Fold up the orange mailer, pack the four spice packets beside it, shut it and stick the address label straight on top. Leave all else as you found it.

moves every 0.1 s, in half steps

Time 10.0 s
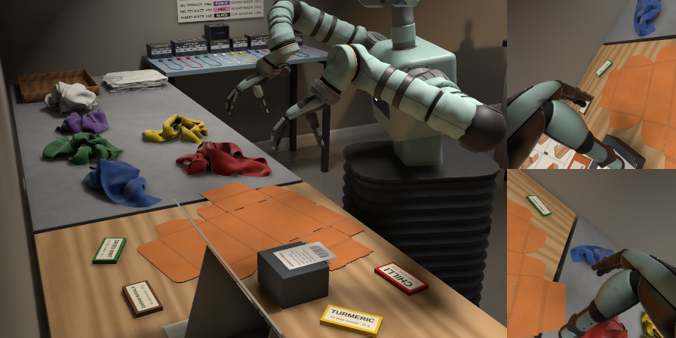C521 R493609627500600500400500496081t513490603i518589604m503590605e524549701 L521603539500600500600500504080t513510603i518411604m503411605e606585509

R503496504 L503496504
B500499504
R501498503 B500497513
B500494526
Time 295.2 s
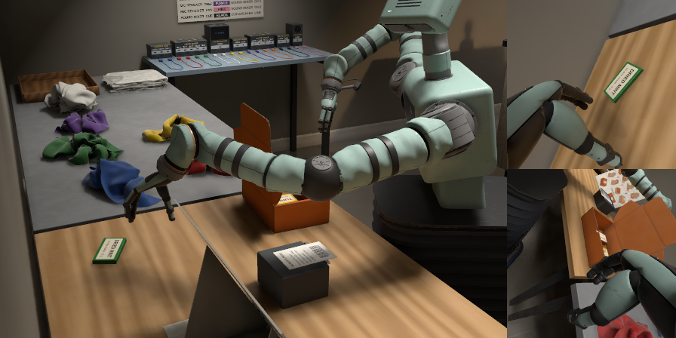C521 R554638682491600501464497407050t513508604i518571605m503571605e627559717 L439642534500600493600500494076t512505605i518416605m503416606e530609506

hold
L502498496 B500500499
L503498493500498500500 B500500497
L508496488 B500500496
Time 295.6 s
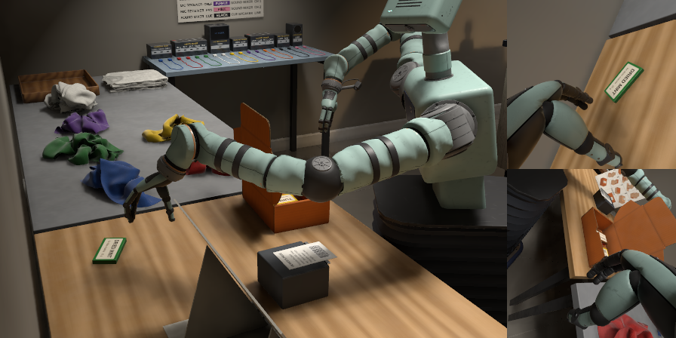C521 R554638682491600501463497407050t513508604i518571605m503571605e627559717 L439642534499600493600500494076t512505605i518416605m503416606e530609506

L510496483500496500500 B501500494
L511496476 B501500492
L511498472500496500500 B501500490
L514498469500496500500 B501500489
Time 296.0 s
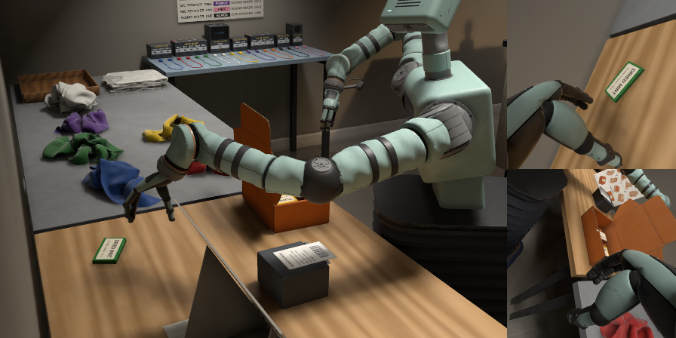C521 R556638684491600501461497408050t513508604i518571605m503571605e630559717 L439642534499600493600500494076t512505605i518416605m503416606e529609504

L516496466500494500500 B501500487
L518498462502494501500 B501500485
L519496458502494501500 B501500484
L519496454500494500500 B501500483
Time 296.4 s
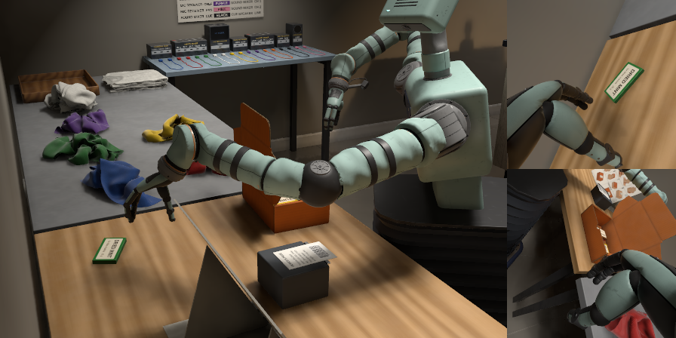C521 R560638687491600501457497410050t513508604i518571605m503571605e635559717 L439642534499600493600501494076t512505605i518416605m503416606e528610502

L520498452500492500500 B502500482
L522498448500492500500 B502500480
L523498447500492500500 B502500479
L524496443500492500500 B502500479
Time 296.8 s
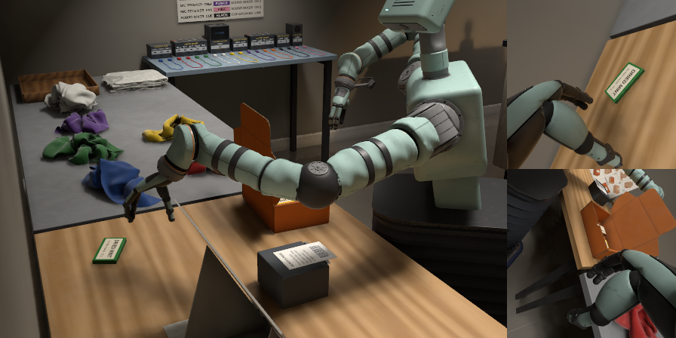C521 R565638691492600502452497412050t513508604i518571605m503571605e641559716 L439642534498600493600501494076t512505605i518416605m503416606e527609499

L525496441501490498500 B502499478
L526496439501490498500 B502499477
L525496441498492499500 B502500477
L526498439498492499500 B502500476
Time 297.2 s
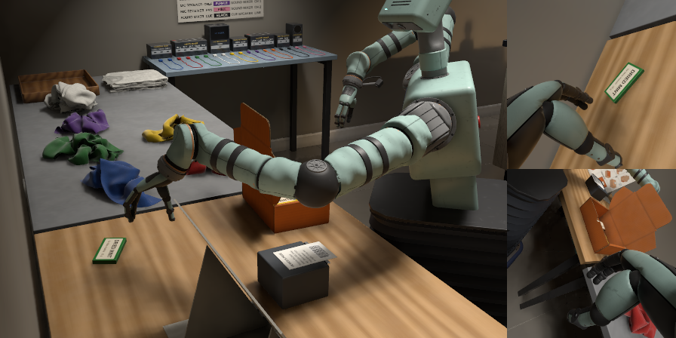C521 R571638695492600502446497416050t513508604i518571605m503571605e649559715 L439642534499600493600501494076t512505605i518416605m503416606e526608497

L526498435500490500500 B501500476
L527496437500490500500 B501500476
L529496438500490500500 B502500476
L526498439501490498500 B502500477
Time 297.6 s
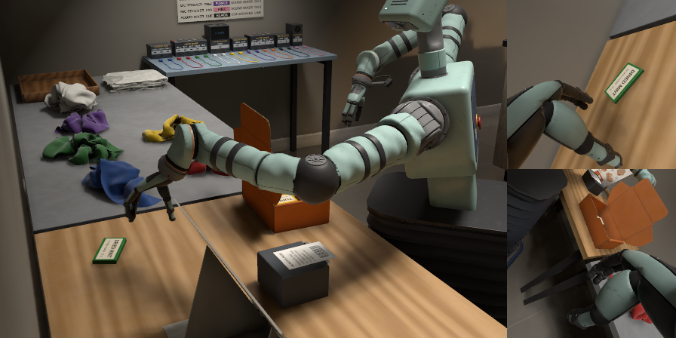C521 R579638699492600503440497420050t513508604i518571605m503571605e658559713 L439642534498600493600501494076t512505605i518416605m503416606e525604495

L523498440501490498500 B502500477
L525496441500492500500 B502500477
L524496443500492500500 B502500478
L523496445500492500500 B502500479
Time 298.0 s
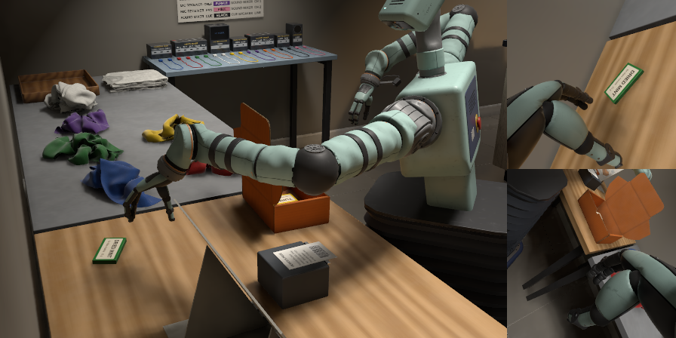C521 R585638702492600504434497425050t513508604i518571605m503571605e665560711 L439642534498600494600501494076t512505605i518416605m503416606e525599494

L523496447498492499500 B502500480
L521496450498492499500 B502500480
L519498454501492498500 B501499481
L520498456501492498500 B501499483
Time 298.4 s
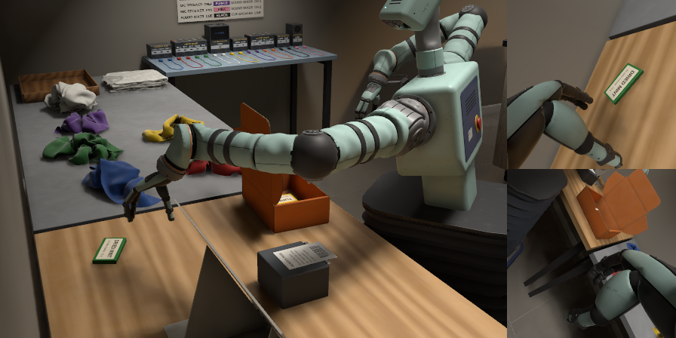C521 R590638704492600504430498428050t513508604i518571605m503571605e672560709 L438642535499600493600501494076t512505605i518416605m503416606e525592495

L519494458500494500500 B502500485
L517496464500494500500 B501500486
L513498467 B501500487
L513496471500496500500 B501500489
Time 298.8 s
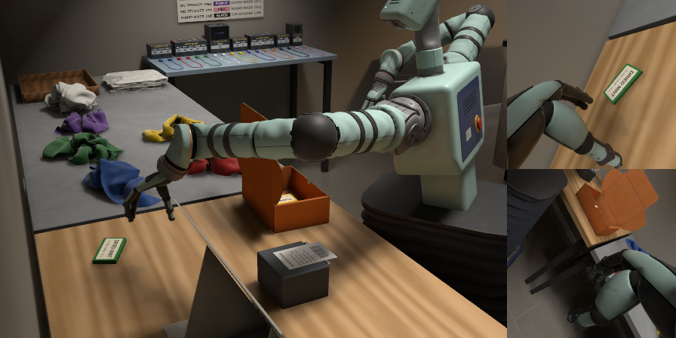C521 R596638706493600504427498432050t513508604i518571605m503571605e676560707 L438642535499600493600501493076t512505605i518416605m503416606e524583498

L512496475500496500500 B501500491
L509496480 B501500492
L508496484498498499500 B500500494
L505498489 B500500496
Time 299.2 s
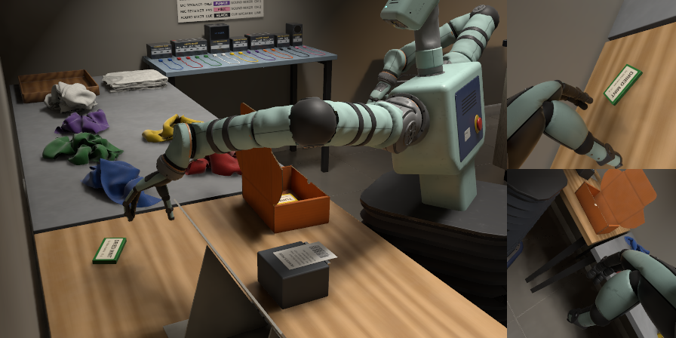C521 R598638707493600505425498434050t513508604i518571605m503571605e679560706 L438642535499600493600500493076t512505605i518416605m503416606e524578500

L506496492500498500500 B500500497
hold
hold
hold
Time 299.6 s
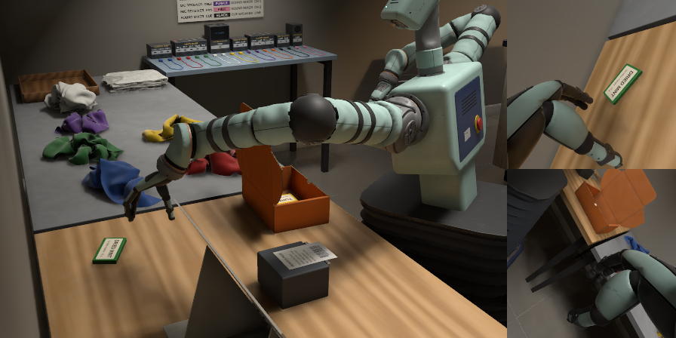C521 R599638707493600505425498434050t513508604i518571605m503571605e679560705 L438642535499600493600500494076t512505605i518416605m503416606e524577501

L473508512500498500500
L443520527
L434528533500496500500
L432528537499496502500
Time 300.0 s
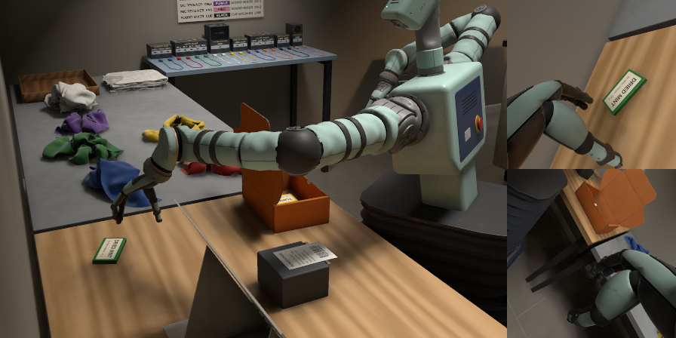C521 R599638707493600505425498434050t513508604i518571605m503571605e679560705 L429646540500600493600499495076t512505605i518416605m503416606e516596504

L434526538
L435524536498496504500
L436522534
L440522534
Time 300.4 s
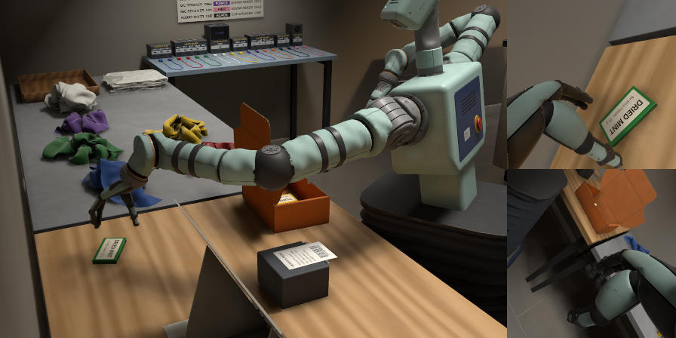C521 R599638707493600505425498434050t513508604i518571605m503571605e679559705 L413652547500600493600499498076t512505605i518416605m503416606e505608521

L464514521499498502500
L489502508
hold
hold
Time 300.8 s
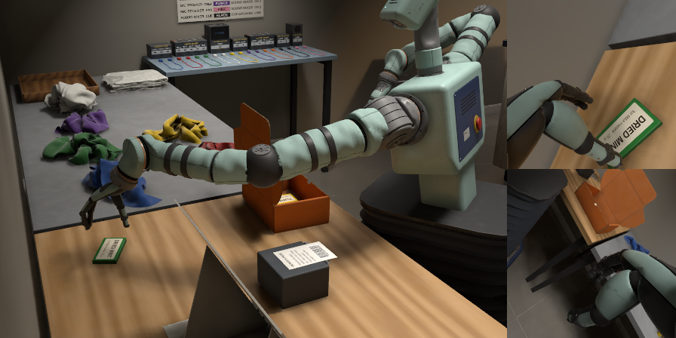C521 R599638707493600505425498434050t513508604i518571605m503571605e679559705 L409654550500600493600500499076t512505605i518416605m503416606e502610528

L503498499501500503500
hold
L502512501
L502538501
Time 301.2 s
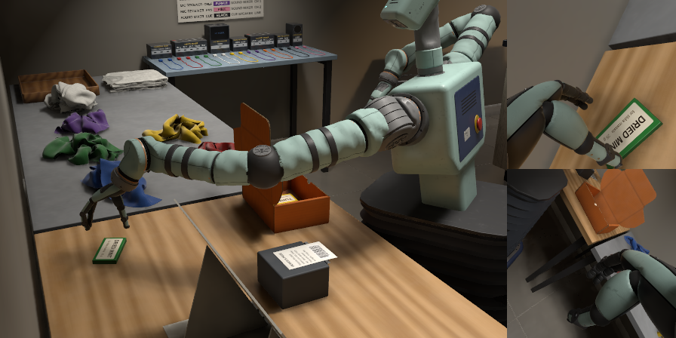C521 R599638707493600505425498434050t513508604i518571605m503571605e679559705 L409656551499600493600501499076t512505605i518416605m503416606e502611528

L500552500
L503552499
L503542499
L503532499
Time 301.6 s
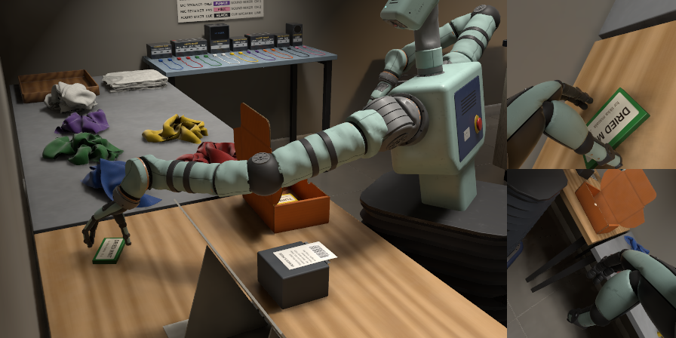C521 R599638707493600505425498434050t513508604i518571605m503571605e679559705 L408667551499600493600501499076t512505605i518416605m503416606e502616530

L503520499
hold
hold
L503496499
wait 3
L504496502
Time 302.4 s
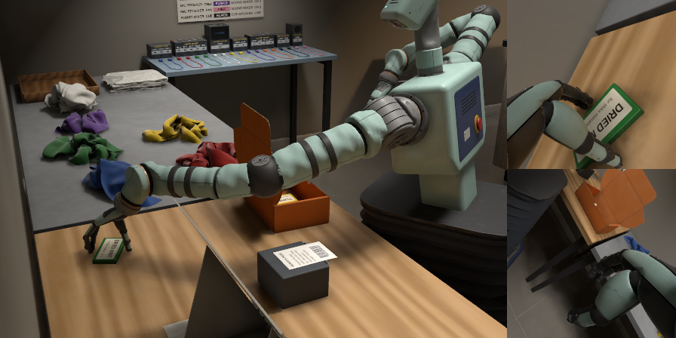C521 R599638707493600505425498434050t513508604i518571605m503571605e679559705 L408670551499600493600501499076t512505605i518416605m503416606e502617531

L505496503
hold
hold
hold
Lt500495500i500505500m500505500
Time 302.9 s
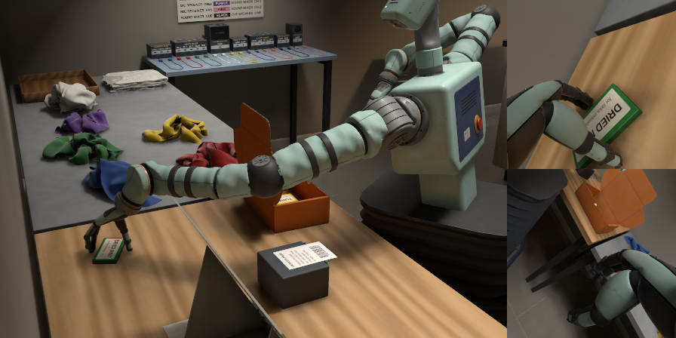C521 R599638707493600505425498434050t513508604i518571605m503571605e679559705 L409670551499600493600501499076t512505605i518416606m503416606e503618531

Lt500489500i500511500m500510500
Lt500489500i500511500m500511500
Lt500490500i500510500m500511500
Li500505500m500503500
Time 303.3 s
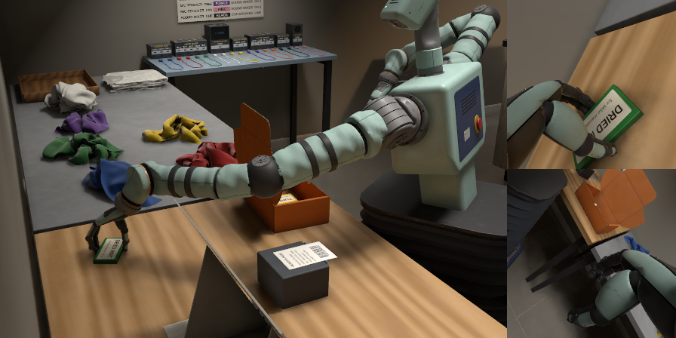C521 R599638707493600505425498434050t513508604i518571605m503571605e679559705 L409670551499600493600501499053t513494605i518429606m503428606e503618531

Li500502500
Lt501489500i500505500m500502499
Lt501484499i500509500m500505499
L503494499
L503492499t501484498i500511499m500507499
L503478499
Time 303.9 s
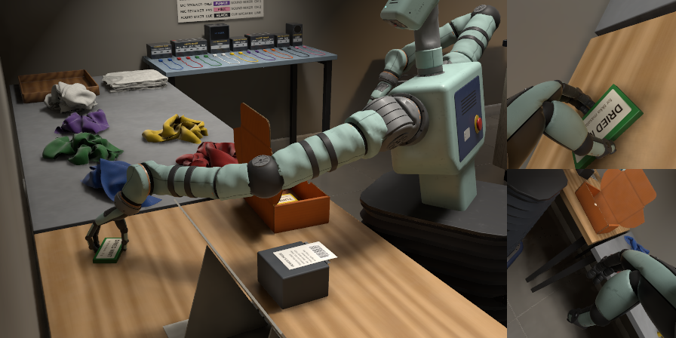C521 R599638707493600505425498434050t513508604i518571605m503571605e679559705 L409670551499600493600501499051t513492605i518429606m503428605e503617531

L502456501
L520444485
L552442460500496500500
L577448443e549446395
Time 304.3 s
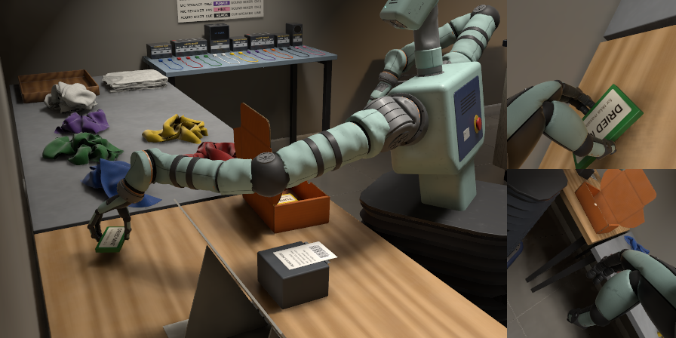C521 R599638707493600505425498434050t513508604i518571605m503571605e679559705 L414660547499600493600501500050t513492605i518430606m503429605e506612520

L589454438
L595460438501498498500
L598464442
L577474458
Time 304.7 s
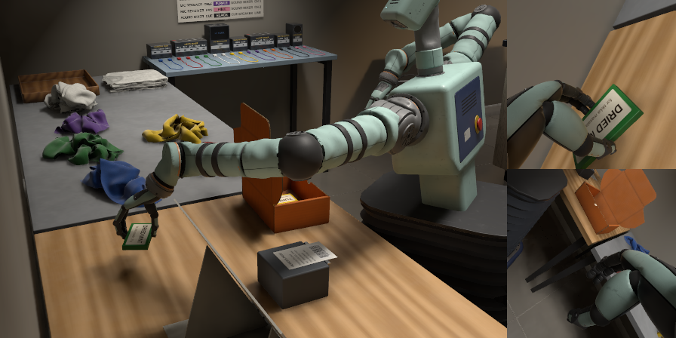C521 R599638707493600505425498434050t513508604i518571605m503571605e679560705 L431652535498600493600502501050t513492605i518430606m503429605e520591500

L539488483500502496500
hold
L501498498501500498500
hold
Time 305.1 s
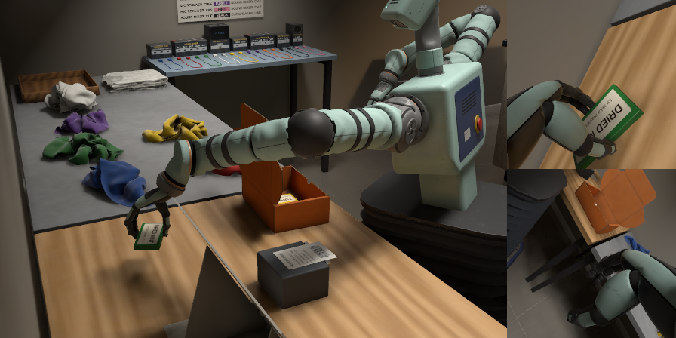C521 R599638707493600505425497434050t513508604i518571605m503571605e679560705 L438651532499600493600501501050t513492605i518430606m503429605e523583499

hold
hold
hold
L504496500
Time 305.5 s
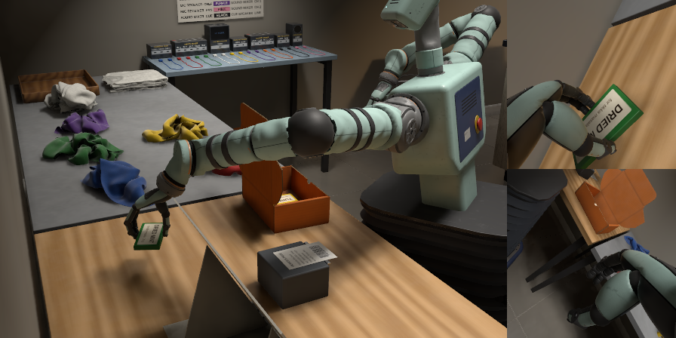C521 R599638707493600505425498434050t513508604i518571605m503571605e679560705 L438650531499600493600501501050t513492605i518430606m503429605e523583499

hold
hold
hold
Le501522494
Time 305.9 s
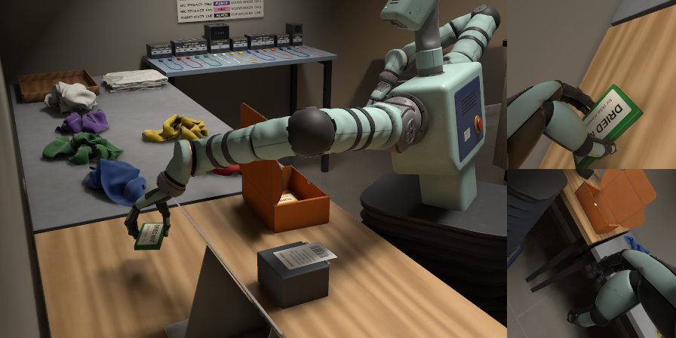C521 R599638707493600505425498434050t513508604i518571605m503571605e679560705 L438650531499600493600501501050t513492605i518430606m503429605e523583499

Le504544486
Le505562485
Le507580485
Le510592489
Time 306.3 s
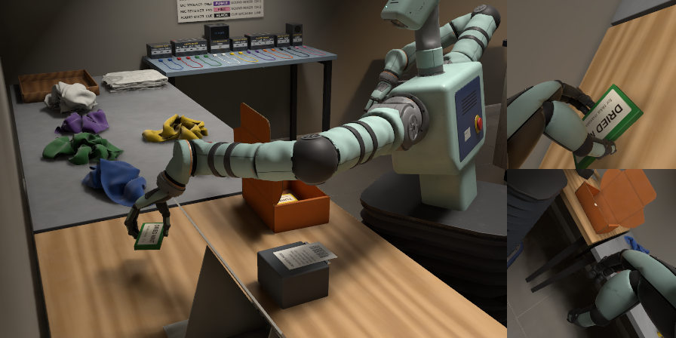C521 R599638707493600505425498434050t513508604i518571605m503571605e679560705 L438650531500600493600501501050t513492605i518430606m503429605e525595496

Lt499484498e507596499
L502496501e500600513
Le500598524
Le498570523
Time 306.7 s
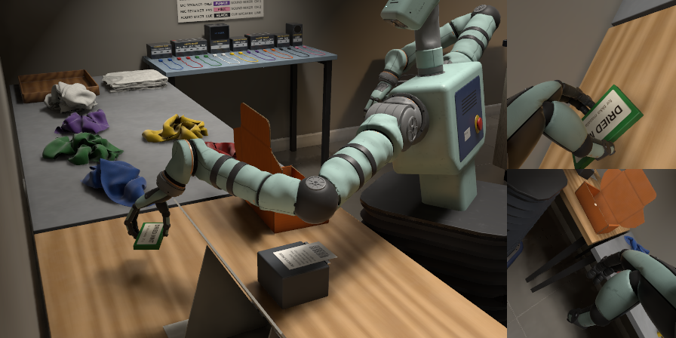C521 R599638707493600505425498434050t513508604i518571605m503571605e679560705 L438650531500600494600500501050t512493604i518430606m503429605e526616498

L502498501
Lt502484498
hold
hold
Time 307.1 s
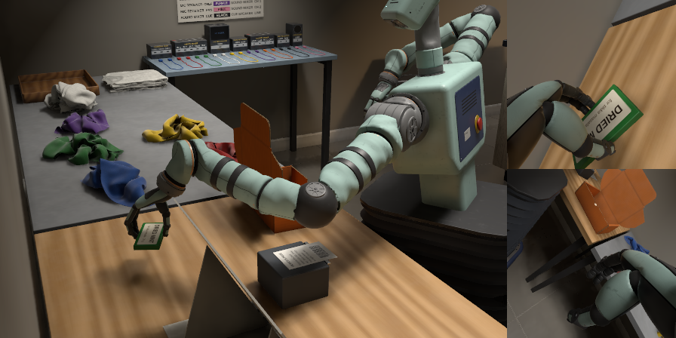C521 R599638707493600505425498434050t513508604i518571605m503571605e679560705 L438650531499600493600501501050t512493604i518430606m503429605e526620499

L551486491500510500500
L600474480500518500500e577500443
L617470475500522500500e592510446
L617474475498524499500e594512455
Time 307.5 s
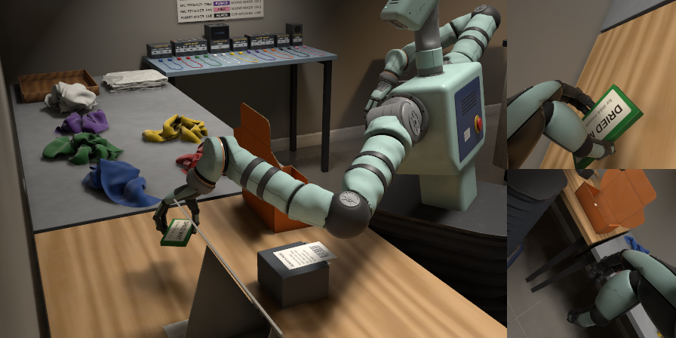C521 R599638707493600505425498434050t513508604i518571605m503571605e679560705 L458646527497600493599502487050t512493604i518430606m503429605e540621490

L616476479499524497500e595510462
L617480481499526497500e597514472
L619482482499534497500e604520480
L619484481499542497500
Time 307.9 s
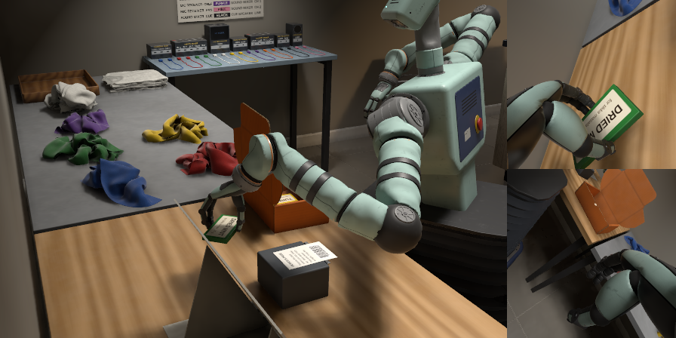C521 R599638707493600505425498434050t513508604i518571605m503571605e679560706 L483642523495600493594502465050t512493604i518430606m503429605e562625483

L619486481500548496500
L620486483502550496500e605506502
L619486487501550498500e603506510
L614488491499550497500e595498513
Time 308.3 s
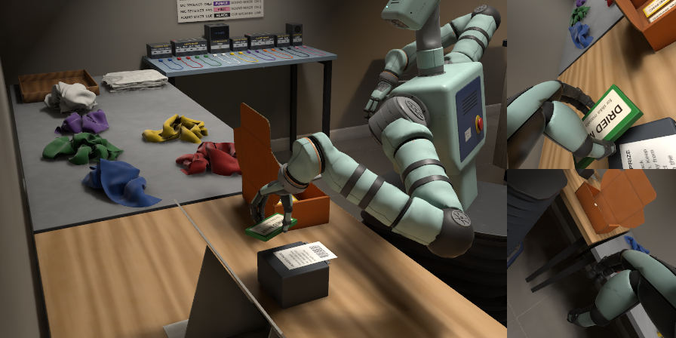C521 R599638707493600505425498434050t513508604i518571605m503571605e679560706 L509639519493600495575502433050t512493604i518430606m503429605e586628484

L610488496499554497500
L598488497498554499500
L561492497500534500500
L521496499
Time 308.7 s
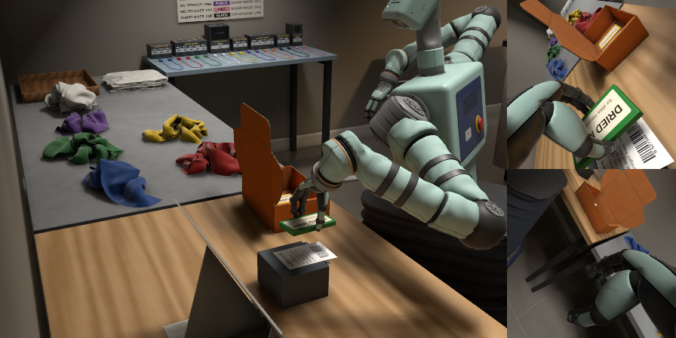C521 R599638707493600505425497434050t513508604i518571605m503571605e679560706 L525638519490599496552501414050t512493604i518430606m503429605e602626487

L503498499
L500498500t502484499i499510499m500505499
hold
hold
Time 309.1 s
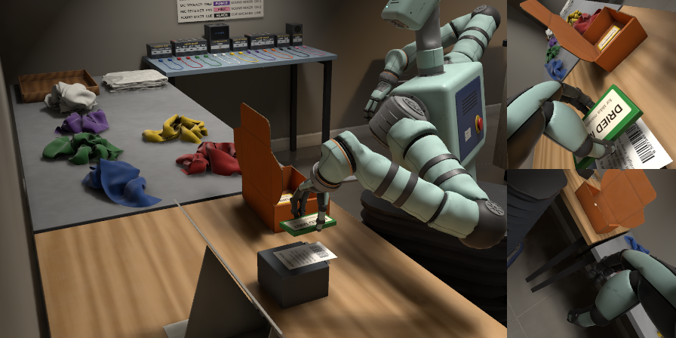C521 R599638707493600505425498434050t513508604i518571605m503571605e679560706 L525638519492600496551501414050t513493604i517430605m503429605e602625487

L500498500
L500500500
hold
hold
hold
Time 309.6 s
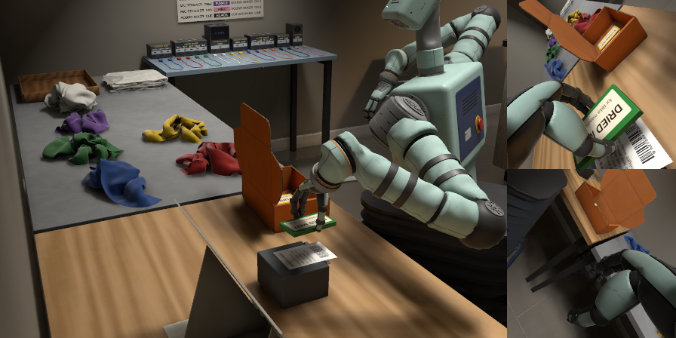C521 R599638707493600505425498434050t513508604i518571605m503571605e679560706 L525638519492600496551501414050t513493604i517430605m503429605e602626487

R501492498 L501492498e504486495
R503482499e499478497 L501482498e511454485
R503468499e497460496 L503470499e516426479
R504454497502500501500e499454497 L504456497e515412476
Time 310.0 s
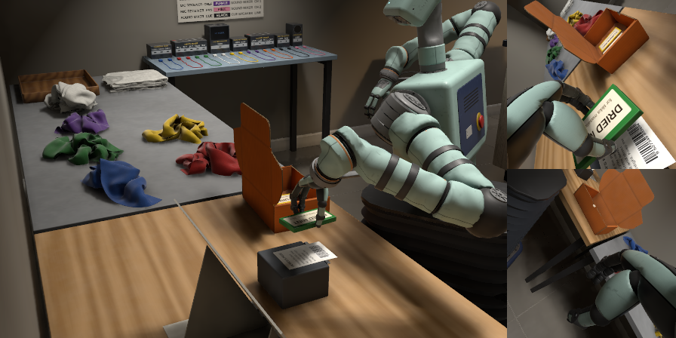C521 R599635707493600505425498434050t513508604i518571605m503571605e679555705 L525636519492600496551501414050t513493604i517430605m503429605e604616484

R504446497e504452497 L504448497502502501500e513408477
R503448499e504456500 L503450499e507418479
R500456500e505464504 L500456500t500483498e503434484
R500460500e504468506 L500458500e502442486
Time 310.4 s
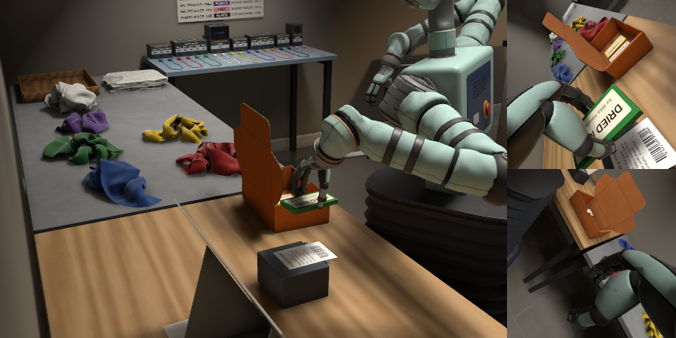C521 R600624707492600506425498434050t513508604i518571605m503571605e680546705 L525625518491600497551502414050t513493604i517430605m503429605e606598479

R499460502e504468506 L499460502e502444486
R500458500e505468504 L500458500e500440485
R500460500e505470504 L500458500e501444487
R500460500e505472504 L500458500e499446488
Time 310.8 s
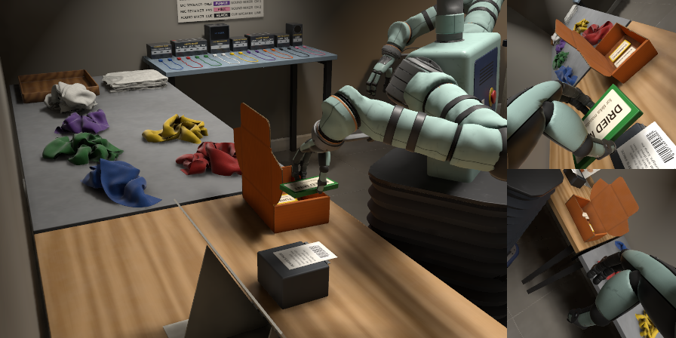C521 R599615707492600506425498434050t513508604i518571605m503571605e681538706 L525616518491600497551502414050t513492604i517430605m503429605e606585476

R498462499e506474507 L500462500e499448488
R498462499e506474507 L500462500e499444488
R499466502498500499500e505478509 L499464502e498446490
R499478502e505486509 L497476501e497462492
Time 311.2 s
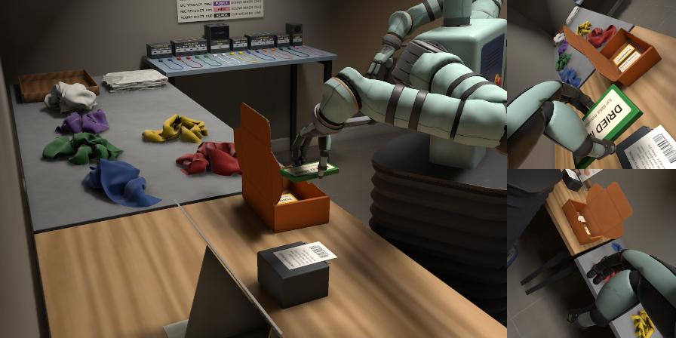C521 R599606707493600505425498434050t513508604i518571605m503571605e682533707 L525607519491600497551502414050t513492604i517430605m503429605e606573474

L500490500498500499500e495484497
L500496500e498494499
hold
hold
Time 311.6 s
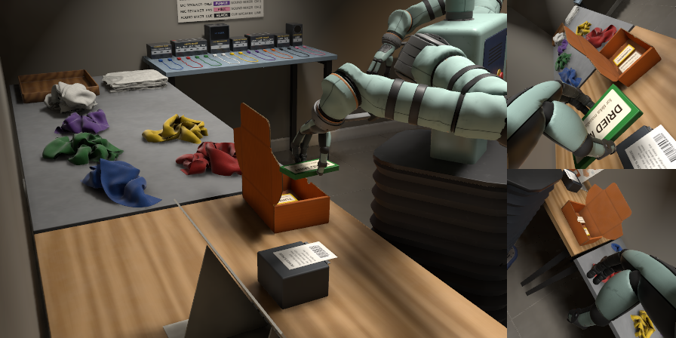C521 R599606707493600505425497434050t513508604i518571605m503571605e682533708 L525606519492600496551501414050t513492604i517430605m503429605e605571473

hold
B500500501
B501497507
B502492517
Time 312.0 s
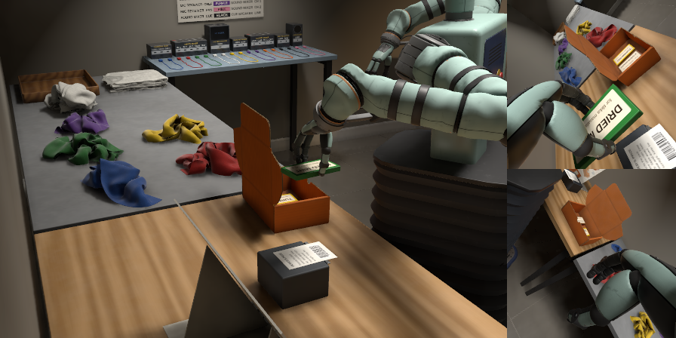C521 R597605707493600505426498433050t513508604i518571605m503571605e681533709 L526607517492600496552501415050t513492604i517430605m503429605e606571474

B503487528
B505482539
Lt500484498 B506477549
B507473558
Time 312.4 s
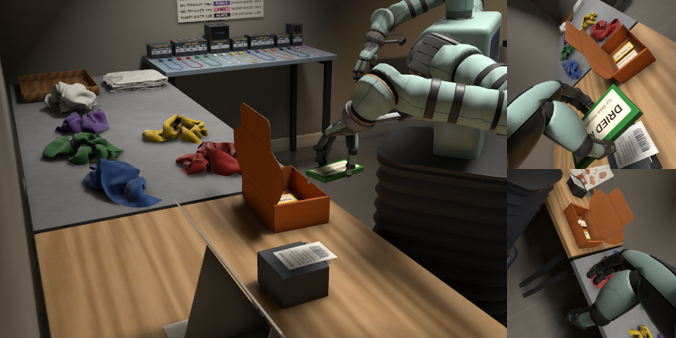C521 R586606712492600504435498424050t513508604i518571605m503571605e670533723 L540606515492600495563501422050t512492604i517430605m503429605e623571480

B508470565
B509468571
B510466575
B511465577
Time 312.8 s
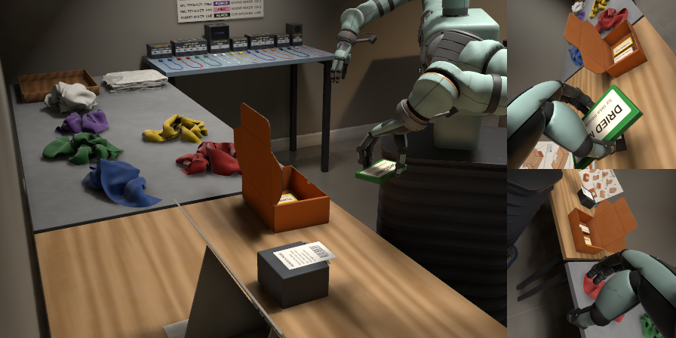C521 R565606716491600502454498412050t513508604i518571605m503571605e646533744 L564606513494600494578501438050t512492604i517430605m503429605e651571497

B511465577
B510466575
B509467572
B509469567
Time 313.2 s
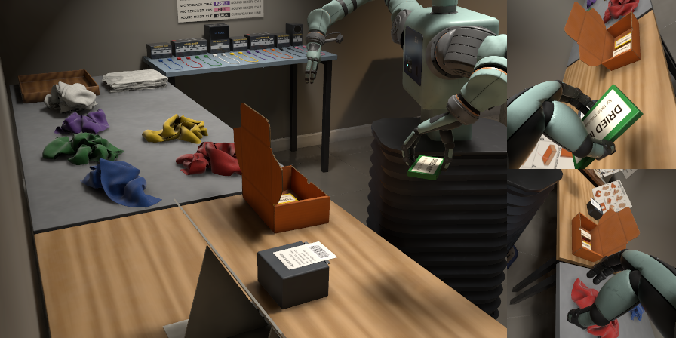C521 R543606715491600500475497403050t513508604i518571605m503571605e614533761 L587606518495600492590501457050t512492604i517430605m503429605e676571522

B508473560
B507477552
L498500495 B505480543
B504485533
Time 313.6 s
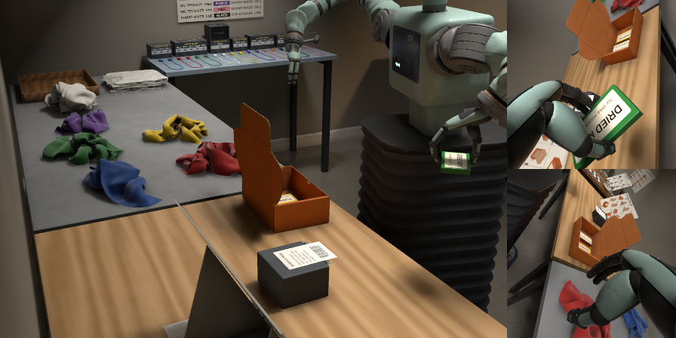C521 R528606712492600498490497401050t513508604i518571605m503571605e590533768 L601606523497600491596501471050t512492604i517430605m503429605e690571542

B502490521
B501496509
hold
hold
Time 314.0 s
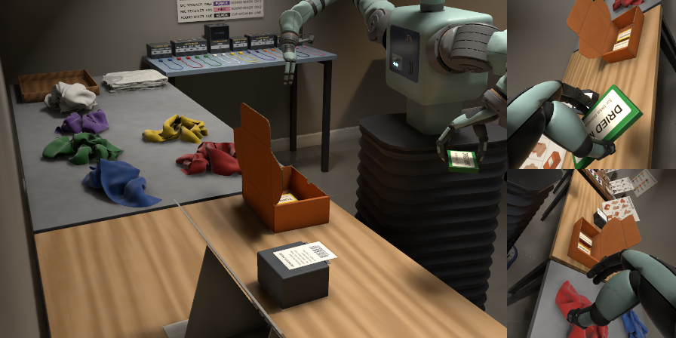C521 R526606711491600498492497400050t513508604i518571605m503571605e584533769 L604606524497600491596501474050t512492604i517430605m503429605e693571548

hold
hold
hold
hold
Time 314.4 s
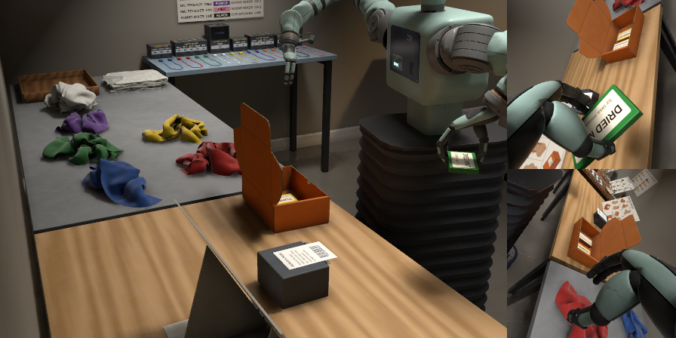C521 R526606711491600498492497400050t513508604i518571605m503571605e585533769 L604606524497600492596501474050t512492604i517430605m503429605e693571547

hold
hold
L449518505499518502500e458552454
L397536514497536501500e411582408
